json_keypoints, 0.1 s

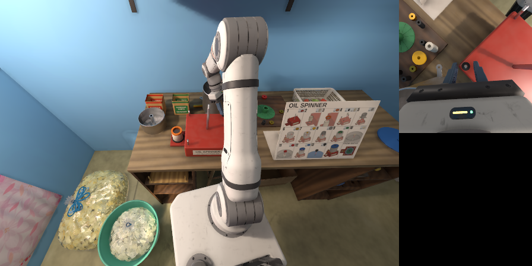R 518 -135 140, -39 -28 -88, -59 80 1, 38. Base. Camera -3 132 689, 59 -15 -80, -24 -97 0
{"arm": {"points": [564.8, -101.7, 245.3, 535.5, -158.5, 139.8, 501.3, -112.1, 140.0]}, "base": [0.0, 0.0, 0.000]}

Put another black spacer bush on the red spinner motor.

{"arm": {"points": [560.4, -123.1, 271.7, 532.4, -181.6, 166.7, 496.9, -136.1, 166.6]}}
